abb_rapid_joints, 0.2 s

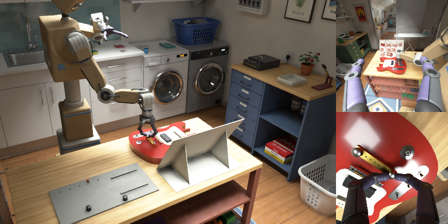R joints 17 16 18 73 71 -100 137, 310 -518 62, 0 0 -100, -64 77 -1, 10, tips 0 -14 129, 0 13 130. L joints 66 24 -44 139 -57 -21 -165, 295 -59 524, 21 -95 -21, -98 -21 0, 126, tips 0 75 146, 0 -74 147. Torso joints 686. Base. Camera -260 -1880 979, 40 79 -46, 90 -44 3
T_ROB_R: MoveAbsJ [16.7,16.0,18.0,72.8,71.0,-99.8,137.2], vmax, fine, tool0;
T_ROB_R: g_MoveTo 10.1;
T_ROB_R: Set_thumb [0.0,-14.0,129.3];
T_ROB_R: Set_index [0.0,12.7,130.4];
T_ROB_L: MoveAbsJ [65.8,24.3,-43.9,138.9,-57.3,-21.3,-165.0], vmax, fine, tool0;
T_ROB_L: g_MoveTo 126.1;
T_ROB_L: Set_thumb [0.0,74.5,146.0];
T_ROB_L: Set_index [0.0,-74.1,146.5];
Set_torso [685.6];
Set_base [0.0,0.0,0.0];

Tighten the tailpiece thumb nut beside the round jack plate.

T_ROB_R: MoveAbsJ [17.3,15.7,18.5,71.8,71.0,-99.2,142.3], vmax, fine, tool0;
T_ROB_R: g_MoveTo 0.0;
T_ROB_R: Set_thumb [0.0,2.9,118.0];
T_ROB_R: Set_index [0.0,-14.5,110.0];
T_ROB_L: MoveAbsJ [65.7,24.2,-43.9,138.8,-57.3,-21.3,-165.0], vmax, fine, tool0;
Set_base [0.0,0.1,0.0];
